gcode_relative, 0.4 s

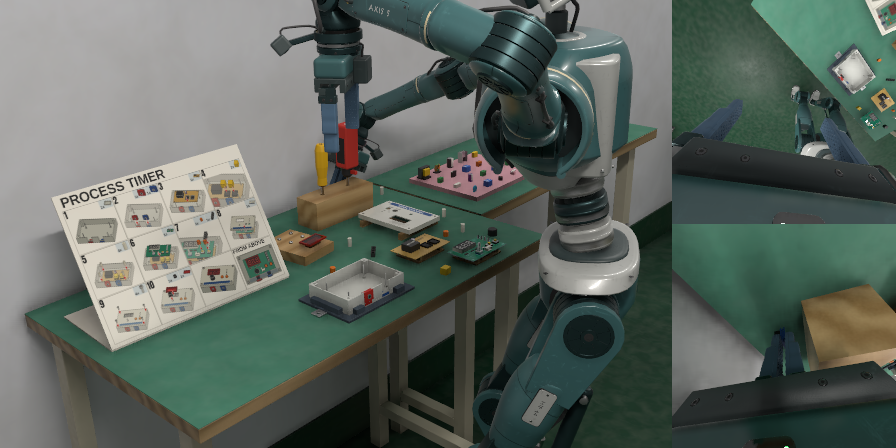R 569 -450 28, 26 43 -87, -85 53 0, 6. L 321 345 438, 0 0 -100, 0 -100 0, 110. Base. Camera -17 1566 818, 26 -89 -38, -96 -26 -4

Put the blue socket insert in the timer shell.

T1 G91 G1 X-0.7 Y-1.9 Z7.4 A0.0 B0.0 C0.0 S0.0
